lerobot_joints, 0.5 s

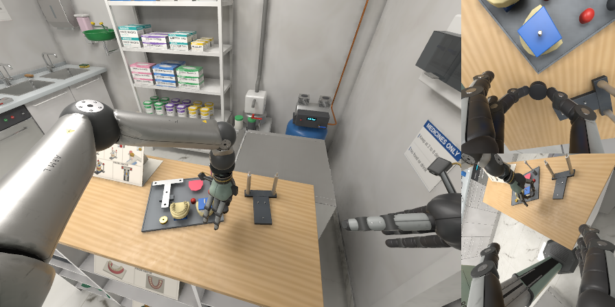R joints 54 75 -18 139 -77 28 -129, 393 -186 365, 20 64 -74, 42 -74 -52, 126, tips 0 -75 145, 23 74 147, 0 74 147, -23 74 147. L joints 97 26 -112 89 -71 7 -47, 560 150 96, -1 0 -100, 94 -33 -1, 26, tips 0 23 145, 23 -78 145, 0 -21 146, -23 -78 145. Torso joints 858. Base. Camera 139 20 696, 76 19 -62, 24 -97 0
{"right_j1.pos": 54.0, "right_j2.pos": 75.3, "right_j3.pos": -18.0, "right_j4.pos": 139.4, "right_j5.pos": -76.5, "right_j6.pos": 28.4, "right_j7.pos": -128.9, "right_grip.pos": 100, "right_thumb_x.pos": 0.0, "right_thumb_y.pos": -75.3, "right_thumb_z.pos": 145.1, "right_index_x.pos": 23.0, "right_index_y.pos": 73.7, "right_index_z.pos": 146.7, "right_middle_x.pos": 0.0, "right_middle_y.pos": 73.7, "right_middle_z.pos": 146.7, "right_ring_x.pos": -23.0, "right_ring_y.pos": 73.7, "right_ring_z.pos": 146.7, "left_j1.pos": 96.5, "left_j2.pos": 26.2, "left_j3.pos": -112.4, "left_j4.pos": 88.9, "left_j5.pos": -70.7, "left_j6.pos": 6.8, "left_j7.pos": -46.6, "left_grip.pos": 21, "left_thumb_x.pos": 0.0, "left_thumb_y.pos": 22.9, "left_thumb_z.pos": 144.6, "left_index_x.pos": 23.0, "left_index_y.pos": -77.7, "left_index_z.pos": 144.9, "left_middle_x.pos": 0.0, "left_middle_y.pos": -21.3, "left_middle_z.pos": 146.4, "left_ring_x.pos": -23.0, "left_ring_y.pos": -77.7, "left_ring_z.pos": 144.9, "t1.pos": 857.6, "forward.pos": 0.0, "left.pos": 0.0, "turn_left.pos": 0.0}

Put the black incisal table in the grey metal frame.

{"right_j1.pos": 53.9, "right_j2.pos": 75.3, "right_j3.pos": -18.0, "right_j4.pos": 139.5, "right_j5.pos": -76.5, "right_j6.pos": 28.5, "right_j7.pos": -128.8, "right_grip.pos": 100, "right_thumb_x.pos": 0.0, "right_thumb_y.pos": -75.3, "right_thumb_z.pos": 145.1, "right_index_x.pos": 23.0, "right_index_y.pos": 73.6, "right_index_z.pos": 146.8, "right_middle_x.pos": 0.0, "right_middle_y.pos": 73.6, "right_middle_z.pos": 146.8, "right_ring_x.pos": -23.0, "right_ring_y.pos": 73.6, "right_ring_z.pos": 146.8, "left_j1.pos": 92.3, "left_j2.pos": 7.1, "left_j3.pos": -111.4, "left_j4.pos": 69.2, "left_j5.pos": -70.9, "left_j6.pos": 9.9, "left_j7.pos": -45.9, "left_grip.pos": 9, "left_thumb_x.pos": 0.0, "left_thumb_y.pos": 14.4, "left_thumb_z.pos": 142.6, "left_index_x.pos": 23.0, "left_index_y.pos": -77.4, "left_index_z.pos": 145.0, "left_middle_x.pos": 0.0, "left_middle_y.pos": -9.2, "left_middle_z.pos": 142.0, "left_ring_x.pos": -23.0, "left_ring_y.pos": -77.4, "left_ring_z.pos": 145.0, "t1.pos": 857.3, "forward.pos": 0.1, "left.pos": 0.0, "turn_left.pos": 0.0}
